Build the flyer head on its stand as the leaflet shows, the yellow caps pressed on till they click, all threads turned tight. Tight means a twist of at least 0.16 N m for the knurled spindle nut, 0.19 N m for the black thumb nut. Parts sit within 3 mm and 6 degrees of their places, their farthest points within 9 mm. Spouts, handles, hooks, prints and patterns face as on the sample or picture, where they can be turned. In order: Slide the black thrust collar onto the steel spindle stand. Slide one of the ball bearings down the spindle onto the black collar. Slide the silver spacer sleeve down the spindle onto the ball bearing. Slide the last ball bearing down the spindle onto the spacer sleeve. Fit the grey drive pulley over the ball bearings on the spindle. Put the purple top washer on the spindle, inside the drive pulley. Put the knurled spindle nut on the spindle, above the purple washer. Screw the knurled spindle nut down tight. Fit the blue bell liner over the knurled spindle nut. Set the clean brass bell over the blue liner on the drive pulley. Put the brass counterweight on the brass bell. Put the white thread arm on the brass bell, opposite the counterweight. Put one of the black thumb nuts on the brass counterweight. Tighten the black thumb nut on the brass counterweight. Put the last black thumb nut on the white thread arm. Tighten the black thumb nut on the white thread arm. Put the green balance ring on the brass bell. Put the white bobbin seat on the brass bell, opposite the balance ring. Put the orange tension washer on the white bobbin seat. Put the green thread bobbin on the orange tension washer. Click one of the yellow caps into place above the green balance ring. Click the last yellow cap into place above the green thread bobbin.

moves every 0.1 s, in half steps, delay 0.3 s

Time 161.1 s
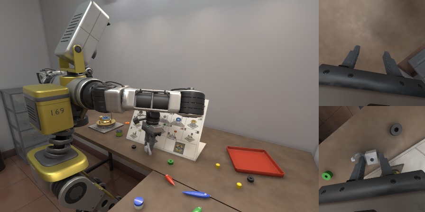C516 R487612432486599490443500582034e525538375 L361583571500600500402500518058e315534516

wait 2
R500486500
R497472503500502500500
R482458517500510500500
R467448532500518500500
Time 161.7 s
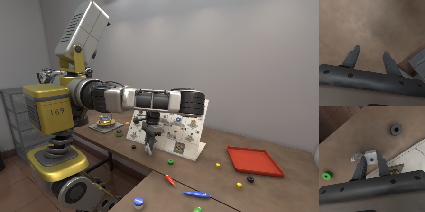C516 R487611432486599490443500582026e525537375 L361583571500600500402500518058e315534516

R451458548500526500500
R440476558498534501500e509480590
R434484562499536503500e503482596
R435484564501536502500
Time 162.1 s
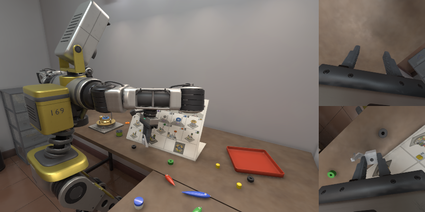C516 R481602438486599492454500589026e526534383 L361583571500600500402500518058e315534516

R436484562502536499500
R436484562502536499500
R434484562501536502500
R437482563501538502500e468486587
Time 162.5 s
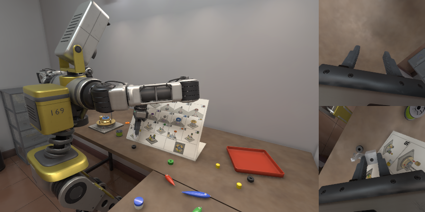C516 R466598452484599496479501598026e526531404 L361583571500600500402500518058e315534516

R437482563500538500500e463480584
R436482562500536500500e459484579
R436484562500536500500e455486574
R437484563502536499500e448486572
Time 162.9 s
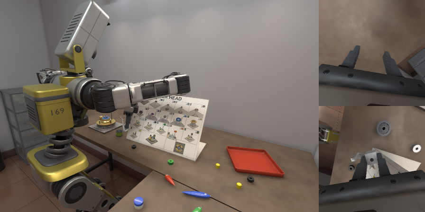C516 R452594466483599500507501600026e519528424 L361583571500600500402500518058e315534516

R437484563503536501500e448486564
R438484561501536502500
R441484558500534500500
R445484555502532499500
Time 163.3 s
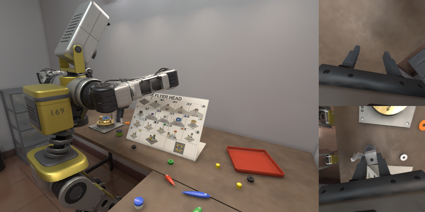C516 R438591480484599505534501594026e508525440 L361583571500600500402500518058e315534516

R459488541502524499500
R475494525500514500500
R489496510501508502500
R497498503
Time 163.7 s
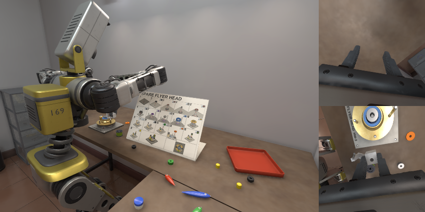C516 R426588491486599509555500584026e496522450 L361583571500600500402500518058e315534516

hold
hold
R496502506
R492506513
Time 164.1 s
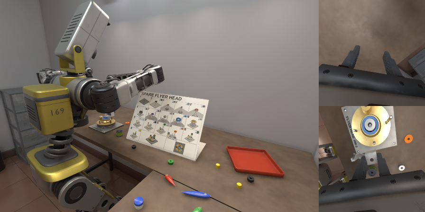C516 R425588493485598510558500582026e494522451 L361583571500600500402500518058e315534516

R484510522
R481514530
R485520524
R492524513
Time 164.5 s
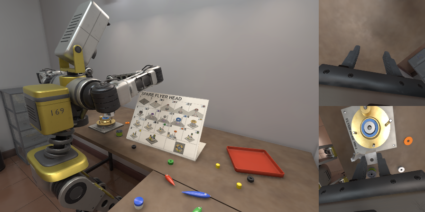C516 R423589496485598510558501582026e492523453 L361583571500600500402500518058e315534516

R497522505
R498518501
R500518500
R500522500
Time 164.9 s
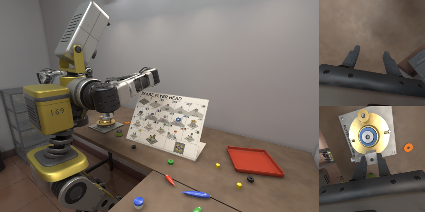C516 R421593499485598510557500582026e489526456 L361583571500600500402500518058e315534516

R500528500
R500530500
R500526500
R500520500
